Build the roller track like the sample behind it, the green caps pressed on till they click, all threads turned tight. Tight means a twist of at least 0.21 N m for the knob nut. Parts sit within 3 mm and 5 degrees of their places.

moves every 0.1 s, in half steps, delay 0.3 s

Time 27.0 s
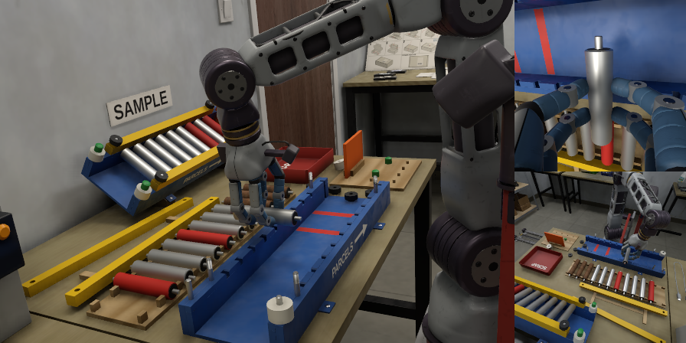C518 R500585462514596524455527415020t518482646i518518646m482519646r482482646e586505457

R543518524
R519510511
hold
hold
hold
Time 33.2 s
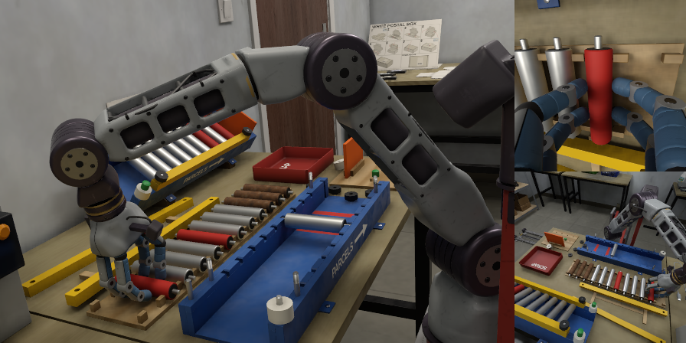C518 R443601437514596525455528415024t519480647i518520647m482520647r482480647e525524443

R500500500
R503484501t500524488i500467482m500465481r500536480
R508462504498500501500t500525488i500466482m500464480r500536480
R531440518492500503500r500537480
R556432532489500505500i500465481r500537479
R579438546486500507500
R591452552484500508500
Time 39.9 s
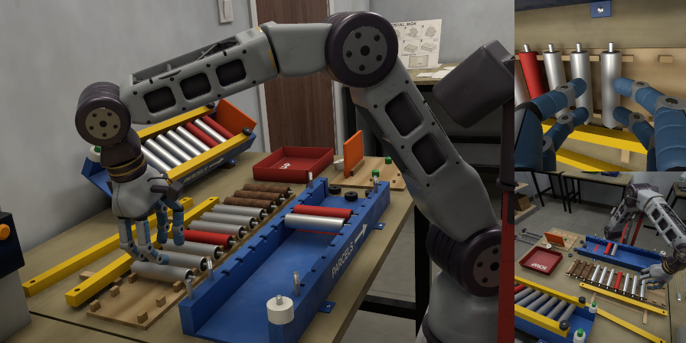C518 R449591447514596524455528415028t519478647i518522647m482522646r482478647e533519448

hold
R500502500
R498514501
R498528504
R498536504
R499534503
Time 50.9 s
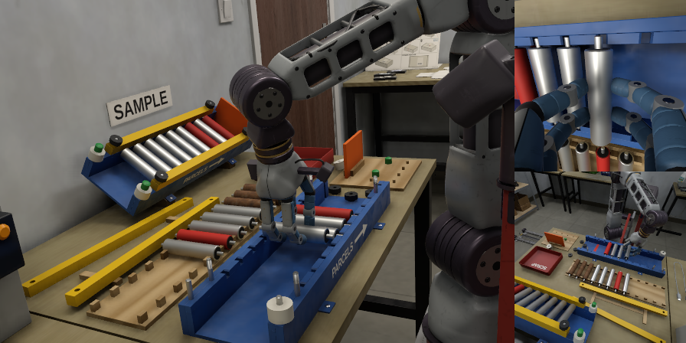C518 R507592452514596524456528415020t519482646i518518646m482518646r482481646e587505457

R500512500t499517492i500476489m500476489r500524489
Rt500506498i500491497m500491497r500509497
R500502500t500499500i500500501m500500501r500500501
R500500500i500501500m500501500r500499500
hold
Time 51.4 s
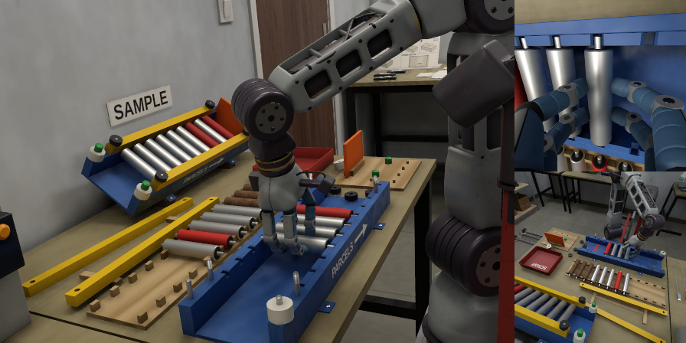C518 R507596452514596524456528415021t519481646i518518646m482519646r482481646e586505457

Rt500500499i500500499m500500499r500500499
Rt500499500i500500499
hold
hold
hold
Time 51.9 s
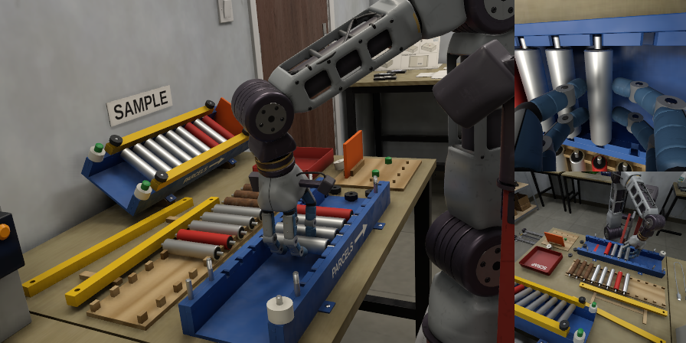C518 R507596452514596524456528415026t519479646i518521646m482521646r482479646e586505457

R500482500
R500462500
R494448502t500501500
R480450506t500501500i500501501m500501500r500499500
R448466516t500499500m500502500
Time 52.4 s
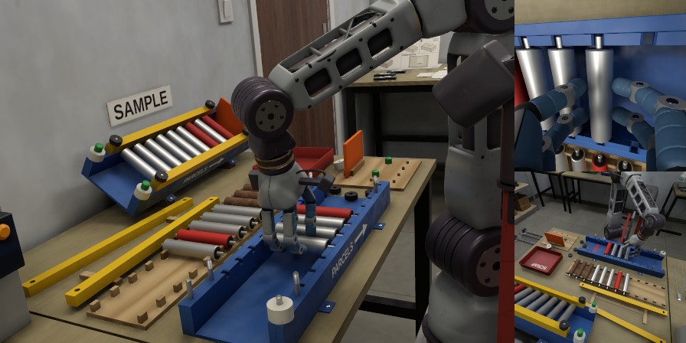C518 R507592452514596524456528415026t519478646i518521645m482521646r482479646e587505457

R419484526t500499501m500501501
R399502532t500499500
R394508533
R393516534r500500501
R394518533
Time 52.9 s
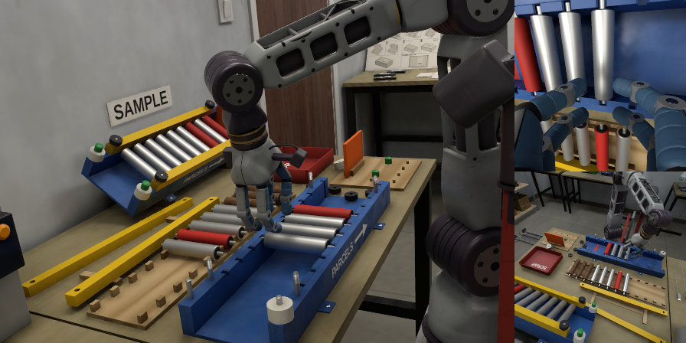C518 R493585456514596524456528415027t519478647i518522646m482522647r482478646e575505455

R397522533
R405520530
R426516523
R451512516501502502500
R474506508
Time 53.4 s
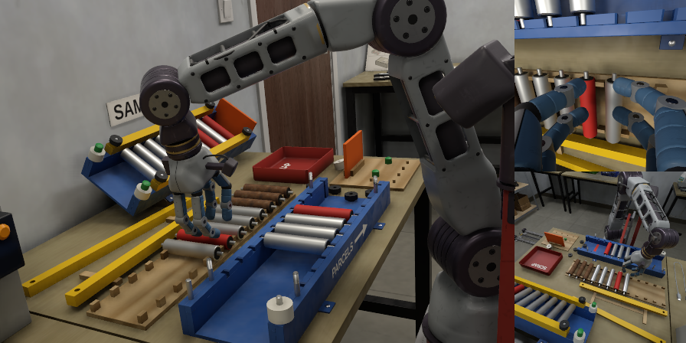C518 R466589465515596524456528415027t519478646i518522646m482522647r482478647e550511455

hold
hold
hold
hold
R500514500
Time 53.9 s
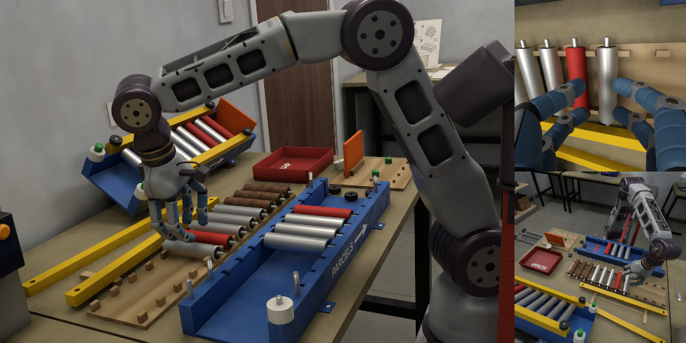C518 R459591467514596524455528415027t519478646i518522646m482522647r482478647e543513455

R498528501
R497536502
R498536501
R500532500
R500526500t500501500i500499500m500497499r500503499
R500518500t500504500i500495500m500495499r500505499
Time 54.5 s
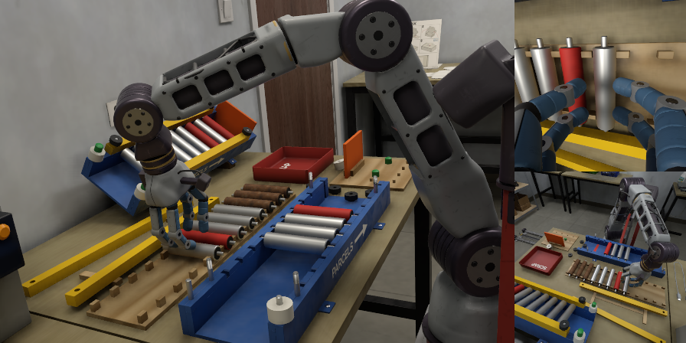C518 R459596467514596524455528415027t519478646i518522646m482522647r482478647e542514455

R500512500m500495500r500505500
Rt499500500i500499500m500499500r500501500
Rt500510496i500486494m500485494r500516494
Rt500521491i500473487m500472486r500531485
R500502500t500527487i500465481m500464480r500539479
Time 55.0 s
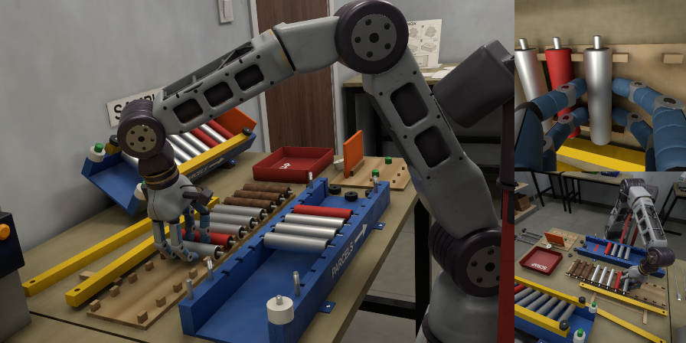C518 R459601467514596524455528415024t519479647i518519647m482519647r482479647e541514455

R500498500i500465481m500464480r500539478
R500484500t500526487
R506464501498500501500
R526442509495500503500
R551432519489500505500
